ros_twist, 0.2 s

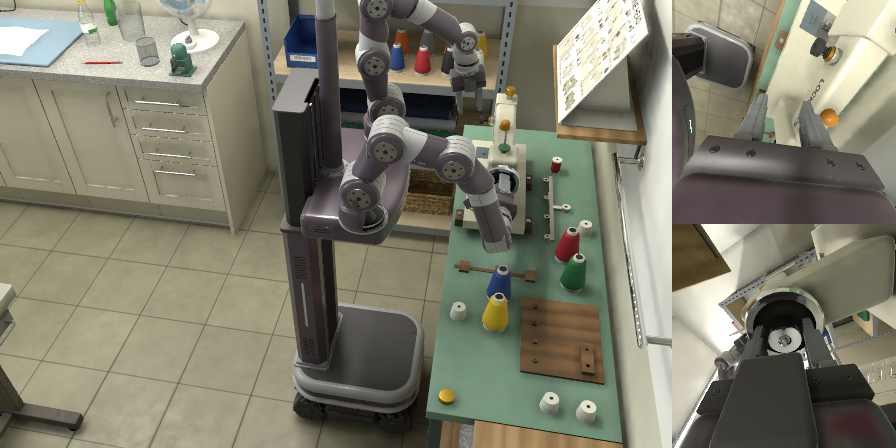R 409 35 215, 1 100 0, -27 0 -96, 50. L 300 252 328, 14 3 -99, 96 23 14, 44. Base. Camera 317 -1484 1418, -18 72 -67, 98 21 -4

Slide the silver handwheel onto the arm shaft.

right_twist: {linear: {x: -0.003, y: -0.036, z: 0.003}, angular: {x: 0.00, y: 0.00, z: 0.00}}
right_gripper: {position: 0.055}
left_twist: {linear: {x: 0.035, y: 0.013, z: 0.010}, angular: {x: -0.12, y: 0.00, z: 0.37}}
left_gripper: {position: 0.044}
cmd_vel: {linear: {x: 0.000, y: 0.000}, angular: {z: 0.00}}
